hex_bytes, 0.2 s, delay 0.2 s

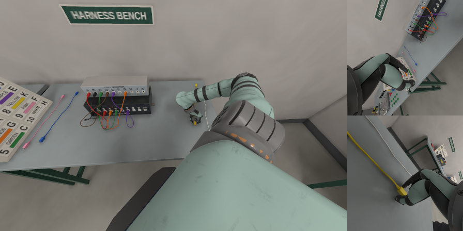R 154 620 423, -2 99 -16, 99 0 -13, 15, tips 13 20 104, 12 59 105, 6 36 62. L -585 280 4, -25 97 -2, 8 0 -100, 15, tips 13 -20 104, 13 -59 105, 5 -36 62. Base. Head -49 51. Camera 633, 2 79 61, 100 -2 0

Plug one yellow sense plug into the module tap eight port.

800800800800800800E9A8018138007FD7ED8028008008007FD802802800800800CFA800800800800800800800800800800800800800800
